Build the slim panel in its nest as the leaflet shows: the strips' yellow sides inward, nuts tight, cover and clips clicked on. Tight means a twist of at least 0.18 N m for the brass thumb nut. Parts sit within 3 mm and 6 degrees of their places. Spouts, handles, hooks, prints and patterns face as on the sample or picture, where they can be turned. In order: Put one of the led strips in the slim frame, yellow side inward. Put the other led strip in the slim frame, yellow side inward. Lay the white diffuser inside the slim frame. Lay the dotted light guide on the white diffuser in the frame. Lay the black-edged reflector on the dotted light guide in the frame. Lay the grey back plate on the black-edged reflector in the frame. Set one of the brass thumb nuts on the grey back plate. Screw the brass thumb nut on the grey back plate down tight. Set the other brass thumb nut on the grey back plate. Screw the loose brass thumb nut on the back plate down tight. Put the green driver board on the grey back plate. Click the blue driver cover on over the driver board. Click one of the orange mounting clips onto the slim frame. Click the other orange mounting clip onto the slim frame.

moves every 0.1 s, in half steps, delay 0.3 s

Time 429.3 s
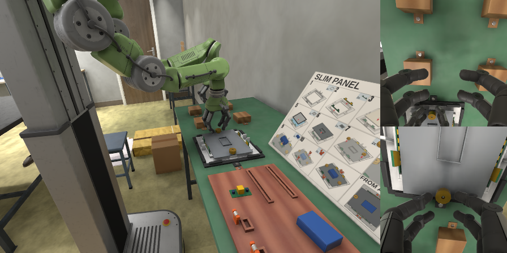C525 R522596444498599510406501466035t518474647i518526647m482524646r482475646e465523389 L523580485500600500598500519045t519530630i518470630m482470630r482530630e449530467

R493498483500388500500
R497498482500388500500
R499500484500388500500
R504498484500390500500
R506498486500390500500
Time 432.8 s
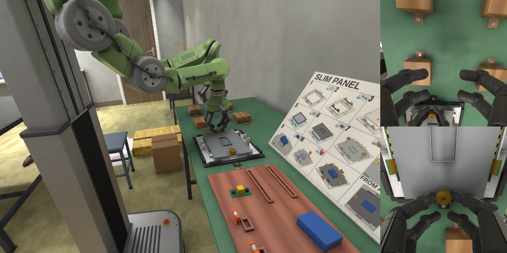C525 R523597445500599510400501492022t518481647i518519647m482514645r482487645e464524388 L523580485500600500598500519045t519530630i518470630m482470630r482530630e449530467

R509500487500618500500t501504498i499494498m500498499r500502499
R506498486500618500500i499493498m500497499r500503499
R504498484499618498500t501505499i499492498m500496499r500504499
R501498483499618498500t500508497i499488496m500493497r500507497
R497498482500618500500t500509497i499487496m500493497r500507497
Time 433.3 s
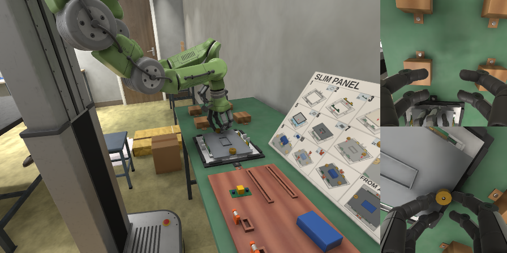C525 R526597443508600506436501577023t518481647i518520647m482517646r482484646e464525389 L523580485500600500598500519045t519530630i518470630m482470630r482530630e449530467

R492498481502618499500t500507498i499490497m500497499r500503499
R489498484500618500500t501505498i499492497m500502501r500498501
R488498487500614500500t501504499i499494498m500505502r500496502
R488500489500598500500t501503499i499495499m500505502r500495502
R491500490499576498500i499496499m500505502r500495502
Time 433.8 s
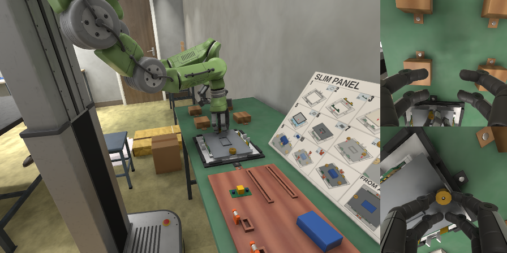C525 R527597438508599494547501588021t518482646i518519647m482509643r482492643e465525390 L523580485500600500598500519045t519530630i518470630m482470630r482530630e449530467

R493500492500544500500t501502499i499497499r500496501
Ri499497500m500503501r500497501
Ri499497499
Rt500505499i499493498m500497499r500503499
Rt500504499i499493498
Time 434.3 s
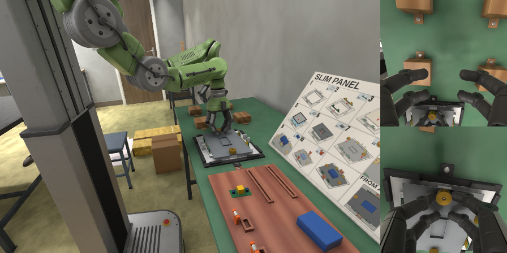C525 R524597437503599490594501533022t518481647i518519647m482515645r482486645e466524391 L523580486500600500598500519045t519530630i518470630m482470630r482530630e449530467

R499498496500494500500t500501500i500498500m500499500r500501500
R501498496500484500500t500499500i500501501m500502501r500498501
R503498497500462500500t500498500i500502500m500504501r500496501
R506498500500440500500t500498499i500502499m500504500r500496500
R508496506500414500500t500497500i500503500m500504500r500496500
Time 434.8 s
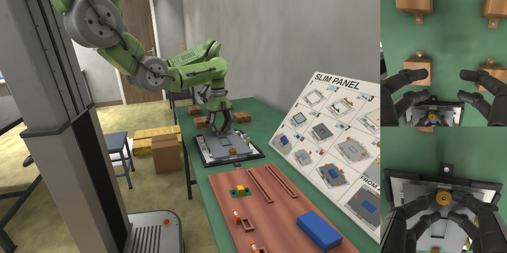C525 R524596437502599490595501532022t518481647i518520647m482514645r482487645e466524391 L523580485500600500598500519045t519530630i518470630m482470630r482530630e449530467

R507494510500396500500t500495500i500505500m500507500r500492500
R505496511500390500500t500496500i500503500
R503498512500388500500
R501498512500388500500m500503501r500497501
R500498515502388499500
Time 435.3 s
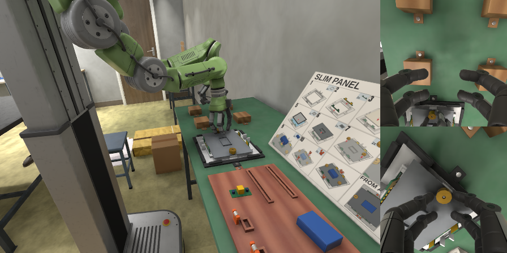C525 R527596438508599494550502586032t518476647i518524647m482521646r482479646e465524391 L523580485500600500598500519045t519530630i518470630m482470630r482530630e449530467

R496498514502386499500
R491498511500388500500
R488498510500388500500
R488500508500386500500
R485500506500386500500
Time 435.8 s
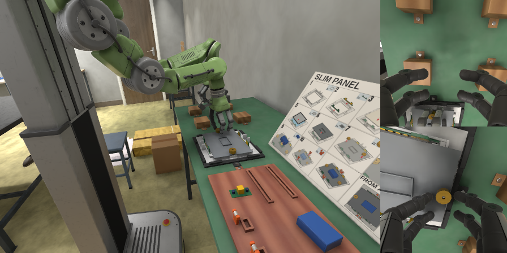C525 R527596442509599504452501588034t518475646i518525647m482525647r482475647e464525389 L523580485500600500598500519045t519530630i518470630m482470630r482530630e449530467

R485498504500388500500
R483498499500388500500
R482500497500388500500
R484500494500388500500
R485502492500390500500
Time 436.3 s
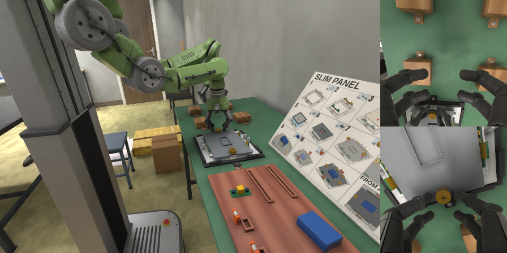C525 R523596445501600510400501504034t518475646i518525647m482525647r482475647e464524389 L523580485500600500598500519045t519530630i518470630m482470630r482530630e449530467

R489500491500404500500
R493500490500426500500
R496500493500458500500
hold
R498498499500498500500
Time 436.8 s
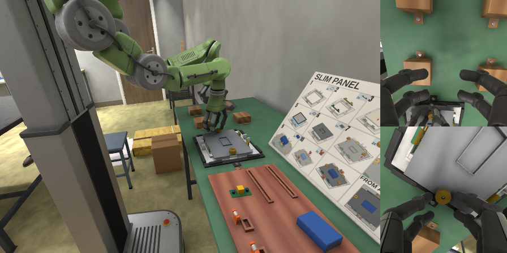C525 R520596443493599507433501426034t518475646i518525647m482525647r482475647e466522390 L523580485500600500598500519045t519530630i518470630m482470630r482530630e449530467

hold
Rt500502501i500497500m500496500r500504500
Rt500504501i500495500m500494500r500506500
Rt500505500i500495500r500506500
Rt500506500i500495500m500494500r500506500
Rt500506500i500495500m500494500r500506500
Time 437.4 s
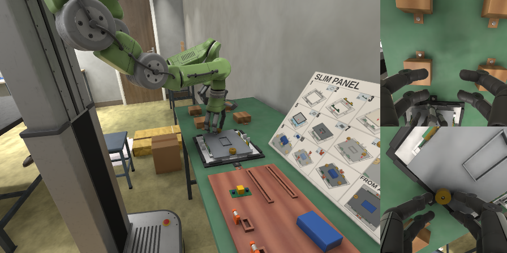C525 R519596443492599506448501414032t518476647i518524647m482523647r482477647e466522390 L523580485500600500598500519045t519530630i518470630m482470630r482530630e449530467

Rt500501500i500494500m500494500r500506500
Ri500499499m500494499r500506499
Rm500494499r500506499
Ri500500499m500494500r500506500
hold
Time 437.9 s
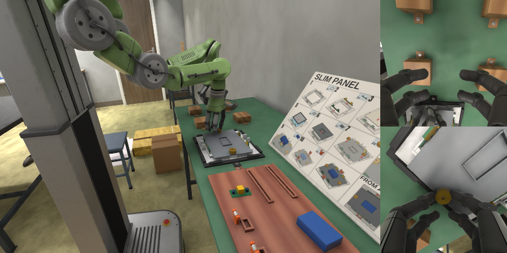C525 R519596443492599506448501415023t518480647i518519648m482515647r482486647e466522390 L523580485500600500598500519045t519530630i518470630m482470630r482530630e449530467

Rm500495500r500505500
Rt500502499m500499499r500501499
Rt500515495i500481493m500482491r500518491
Rt500527487i500464481m500467478r500533478
Rt500534481i500455470m500459467r500541467
hold
